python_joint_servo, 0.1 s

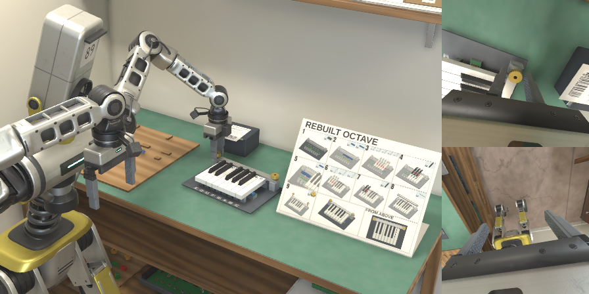R joints 140 35 -99 106 -46 98 -109, 323 -113 341, 0 0 -100, 0 -100 0, 110. L joints 30 127 -76 100 123 -51 146, 153 616 65, 0 0 -100, -1 100 0, 35. Torso joints 407. Base. Camera 1093 -970 1033, -45 77 -46, 86 51 2
right.servo_j([2.436, 0.608, -1.722, 1.848, -0.796, 1.718, -1.897])
right.gripper.move(0.110)
left.servo_j([0.525, 2.220, -1.324, 1.739, 2.150, -0.894, 2.545])
left.gripper.move(0.035)
torso.move(0.407)
base.move(0.000, 0.000, 0.000)

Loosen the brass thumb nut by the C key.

left.servo_j([0.625, 2.204, -1.349, 1.738, 2.071, -0.951, 2.091])
left.gripper.move(0.040)
